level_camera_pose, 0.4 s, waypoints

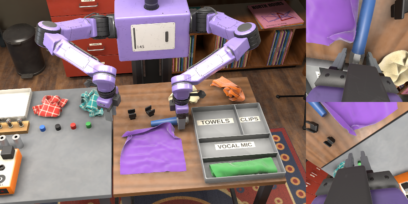R -192 1054 943, 0 100 0, -34 0 -94, 24. L 89 1153 996, 0 100 0, -7 0 100, 61. Base. Camera 1177, -2 72 69, 100 2 0
R452764486500600500466500406024 L522788499500600500493500600061 B500500500

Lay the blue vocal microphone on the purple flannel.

L522788499500600500493500600049
